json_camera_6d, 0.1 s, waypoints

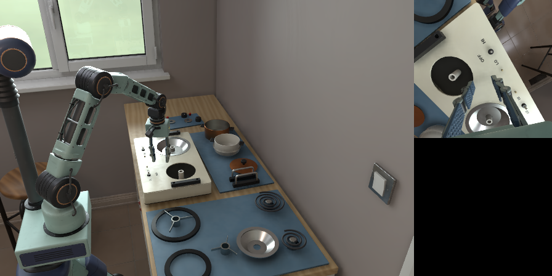R -208 85 1657, 0 85 53, -100 -3 6, 48. Base. Camera 1009, 0 -87 -49
{"arm": {"position": [-0.208, 0.085, 1.657], "rotation": [-0.062, 0.528, -0.847, -0.998, -0.030, 0.055], "gripper": 0.048}, "base": [0.000, 0.000, 0.000]}

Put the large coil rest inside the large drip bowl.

{"arm": {"position": [-0.181, 0.133, 1.569], "rotation": [-0.119, 0.534, -0.837, -0.993, -0.058, 0.104], "gripper": 0.048}, "base": [0.000, -0.001, 0.000]}
